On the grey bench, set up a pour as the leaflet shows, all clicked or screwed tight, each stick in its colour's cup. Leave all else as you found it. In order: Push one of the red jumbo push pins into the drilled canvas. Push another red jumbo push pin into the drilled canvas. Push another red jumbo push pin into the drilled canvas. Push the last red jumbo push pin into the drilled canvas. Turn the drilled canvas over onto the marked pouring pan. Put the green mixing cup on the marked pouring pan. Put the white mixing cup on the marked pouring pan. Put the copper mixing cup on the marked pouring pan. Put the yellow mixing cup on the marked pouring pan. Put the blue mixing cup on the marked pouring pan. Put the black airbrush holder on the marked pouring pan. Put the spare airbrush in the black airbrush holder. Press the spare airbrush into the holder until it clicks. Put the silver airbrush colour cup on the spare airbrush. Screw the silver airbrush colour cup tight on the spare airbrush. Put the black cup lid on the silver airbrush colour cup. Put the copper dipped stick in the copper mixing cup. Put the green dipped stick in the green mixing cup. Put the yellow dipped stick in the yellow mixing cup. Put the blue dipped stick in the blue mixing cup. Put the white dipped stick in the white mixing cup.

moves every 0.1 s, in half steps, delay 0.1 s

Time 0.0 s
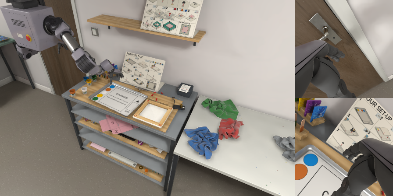C538 R438720593500600500544500590096t515488623i526605624m505606625r484606622l460602603e415634500 L276715727500600500456500410096t515512623i526395624m505394625r484394622l460398603e236679630

hold
R500494500e500494500 L500494500
R500480500e500480500 L500480500e500480500
R500466500e500466500 L500466500e500466500
R500462500e498462499 L500462500e500460500
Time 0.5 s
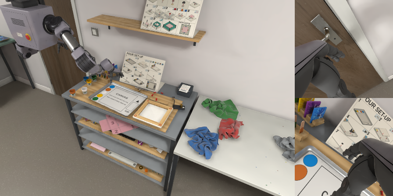C538 R438718593500600500544500590096t515488623i526605624m505606625r484606622l460602603e415633500 L276713727500600500456500410096t515512623i526395624m505394625r484394622l460398603e236677631

R500470500e498472499 L500472500e500470500
Re498488499 L500488500
hold
hold
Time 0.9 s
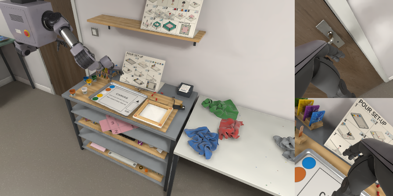C538 R438713593500600500544500590096t515488623i526605624m505606625r484606622l460602603e415627500 L276708727500600500456500410096t515512623i526395624m505394625r484394622l460398603e236671630

R500500500
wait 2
Lm500510500r500504501
Lm500534493r502523499l503512505
Lm500555471r505557480l509542503
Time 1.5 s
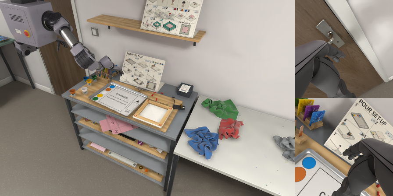C538 R438713593500600500544500590096t515488623i526605624m505606625r484606622l460602603e415627500 L276708727500600500456500410096t515512623i526395624m505399625r484396622l460398603e236671630

Li500501500m500550457r504560455l513562480
Lm500528461r503540449l509549456
Ll504523455
Li500499500m500503491
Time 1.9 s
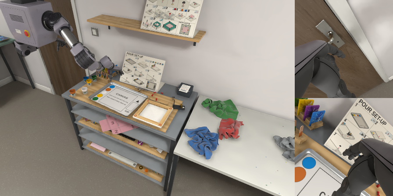C538 R438713593500600500544500590096t515488623i526605624m505606625r484606622l460602603e415627500 L276708727500600500456500410071t515512623i526396625m505456580r489461572l473463569e236671630

Lm500500494r500500495
Lm500500496r500499496l500500497
Rm500490500r500497501
Rm500466493r502477499l503488505
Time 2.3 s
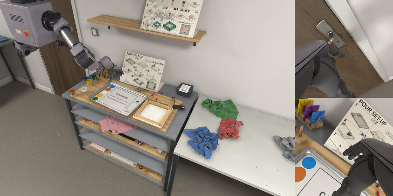C538 R438713593500600500544500590096t515488623i526605624m505606625r484606622l460602603e415627500 L276708727500600500456500410072t515512623i526395624m505456575r489460567l473463560e236671630

Rm500445471r505442480l509458503
Ri500499500m500450457r505440455l513438480
Rm500472461r503460449l509451456
Rl504477455
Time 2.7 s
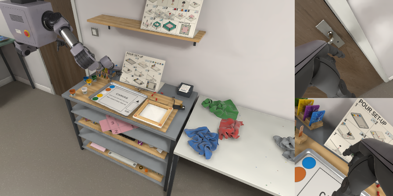C538 R438713593500600500544500590073t515488623i526604625m505548591r489544592l472548597e415627500 L276708727500600500456500410072t515512623i526395625m505457574r489460566l473463560e236671630

Ri500501500m500498492
Rm500499494r500500495
R498496508t500502501i499493501m500500496r500501496l500500497 L499496493t500498501i500502501
R489482530497500501500t500505501i499489501 L501486471497500501500t500494501i499506501
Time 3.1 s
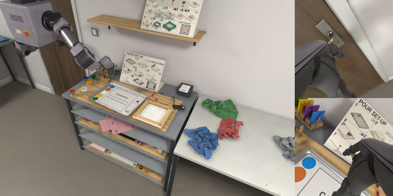C538 R438713593500600500544500590072t515488623i526605624m505543576r489539568l473537561e415627500 L276708727500600500456500410071t515512623i526395625m505457574r489460566l473463560e236671630

R477468553496500503500t500509501i499488500 L502476449496500503500t500491501i499509501
R470456572495500502500t500511501i499490500 L502468431495500502500t500489501i499510500
R466450584494500503500t500512501i499490500 L501464420494500503500t500489501i499510500
R462446591494500503500i499490500 L501460415492500503500i499510500
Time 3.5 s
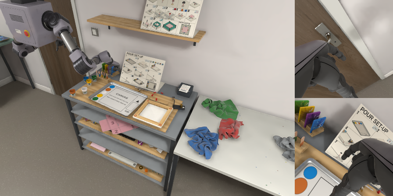C538 R432705607498600497544504589051t515501626i524588626m505544575r489540566l473537560e405646507 L276702714498600497456497410053t515501626i525408626m505457574r489460566l473463560e232672622

R465448585494500503500t500504498i499489500 L504462419492500503500t500496499i499510500
R468454576494500503500t500506499i499489500 L502466427492500503500t500499498i499511500
R475462561495498502500t500508499i499489500 L502472440t500495499i499511500
R486478536t500510500i499489500 L501484467t500492500i499511500
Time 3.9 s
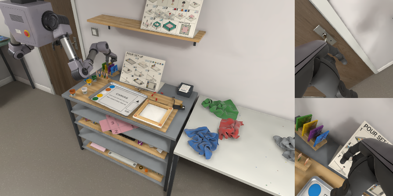C538 R425695623496600493544508590036t515508624i523575626m505544575r489540566l473537560e389670532 L276695698496600493456492410041t515495625i523421626m505457574r489460566l473463560e229672613

Rt500511500i499489500 L501496489t500490500i499511500
Rt500510500i500495500 Lt500490500i499511500
Rt500509500i500495500 Lt500491500i500505500
R500500500t500510500i500498500 Lt500491500i500505500
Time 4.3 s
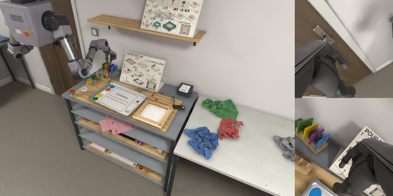C538 R425694624496600492544508590021t515519624i522566626m505544575r489540566l473537560e388671535 L277694697497600493456492410025t515485625i522433626m505457574r489460566l473463560e229671613

Rt500502500i500497499 Lt500490500i500503500
Rt501513497i499484495m500500498r500500498l500501498 Lt500490500
Rt499500500i500500501m500500499r500500501l500501500 Lt501489497i499513496m500500499l500500499
Rt499503500i500503501m500499500r500500501 Lt500499500i500501500m500500499l500499500 B498495500
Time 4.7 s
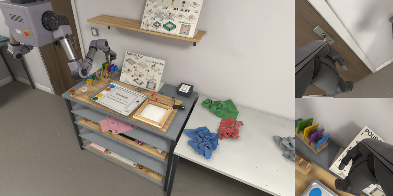C538 R425694624496600492544508590007t516529623i521556623m505544574r489540565l473538559e388671535 L277694697497600493456492410012t515473625i522436626m505457574r489460566l473463560e229671613

Rt500501501i500503501m500500501r500500501l500500501 Lt499499500m500499500 B495486500
Rt500502501i500503500 Lt500490498i499507498m500500499r500500499l500500499 B491475500
Lt499499500i500497500m500500501r500500501l500501500 B488465500
R501500498 Lr500500501 B485456500
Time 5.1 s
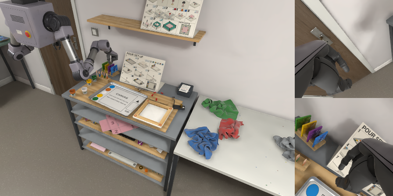C538 R430694619496600492544508590008t515530624i522561625m505543574r489540566l473538559e391671532 L281694692497600492456492410002t515466623i521443624m505456573r489460565l473462559e232671609

Lr500500501l500500501 B482448500
Lt500503501 B480442499
B478438499
B477435500
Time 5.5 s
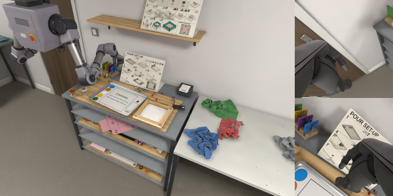C538 R446694603496600492544509590009t515530625i522563625m505544574r489540566l473538559e406671516 L298694676497600492456492411009t514471624i522436625m505456575r489460566l473463560e248671594

B477433500
B477433500
B477433500
B478437500
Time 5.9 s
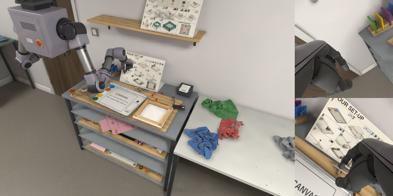C538 R469694579496600492544508590009t515530625i522563625m505544574r489540566l473538559e432671490 L321694652497600493456492410010t515471624i522436625m505456575r489460566l473463560e273671568

B480444499
B482451499
B485457500
B488466500
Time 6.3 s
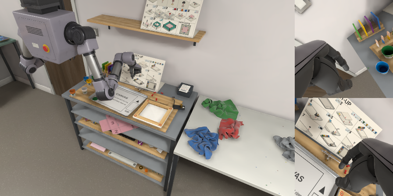C538 R483694564496600492544508589009t515530625i522563625m505544574r489540566l473538559e444671477 L335694638497600493456492411010t515471624i522436625m505456575r489460566l473463560e286671556

B492476500
B495487500
hold
hold
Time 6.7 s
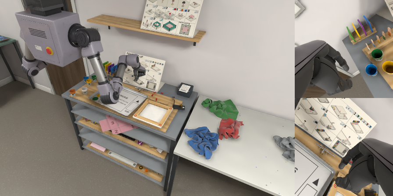C538 R490694558496600492544508589009t515530625i522563625m505544574r489540566l473538559e453671469 L342694631497600493456492411010t515471624i522436625m505456575r489460566l473463560e294672547

hold
hold
hold
B499498500
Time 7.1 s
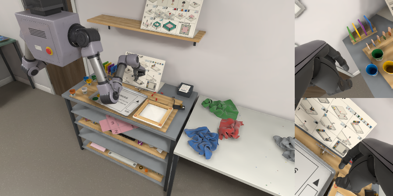C538 R489694558496600492544508589009t515530625i522563625m505544574r489540566l473538559e452671469 L341694631497600493456492411010t515471624i522436625m505456575r489460566l473463560e294671547

B497492500
B493481500
B489470500
B486460501
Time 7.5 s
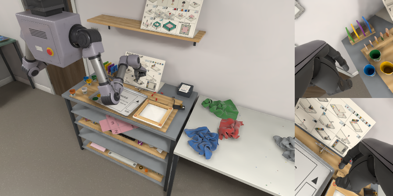C538 R493694555496600493544508589009t515530625i522563625m505544574r489540566l473538559e454671467 L345694628497600493456492411010t515471624i522436625m505456575r489460566l473463560e296671545

B483452501
B480444501
B478439501
B476435501
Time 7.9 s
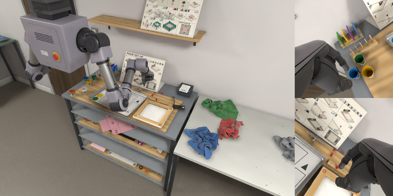C538 R510694537496600492544508590009t515530625i522563625m505544574r489540566l473538559e473671448 L362694609497600493456492410010t515471624i522436625m505456575r489460566l473463560e314671525

B476435501
B476434500
B476435501
B477439501
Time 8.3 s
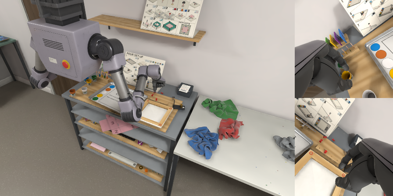C538 R527694519496600492543508590009t515530625i522563625m505544574r489540566l473538559e488671432 L379694591497600493456492410010t515471624i522436625m505456575r489460566l473463560e329671510

B480445501
B482451500
B486461500
B489471500
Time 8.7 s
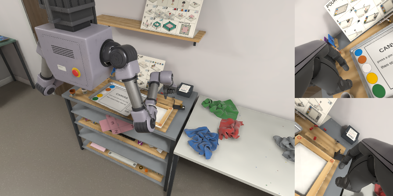C538 R544694502496600492543508590009t515530625i522563625m505544574r489540566l473538559e506671414 L396694574497600492457492410010t515471624i522436625m505456575r489460566l473463560e347671491

B493481500
B497491500
hold
hold
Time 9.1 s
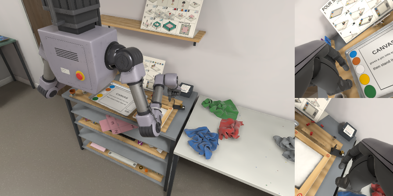C538 R549694497496600492543508590009t515530625i522563625m505544574r489540566l473538559e512671407 L401694569497600493457492410010t515471624i522436625m505456575r489460566l473463560e353672484

hold
hold
hold
R487518504498490499500
R472538510496480498500
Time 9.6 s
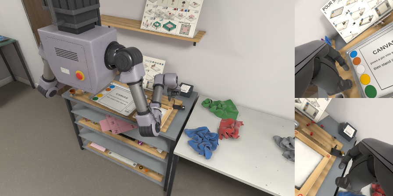C538 R549694497496600492543508590009t515530625i522563625m505544574r489540566l473538559e511672408 L400694569497600493457492410010t515471624i522436625m505456575r489460566l473463560e353671485

R460554516496472498500
R457560518496466498500
R453564516494464499500
R452564518494464499500
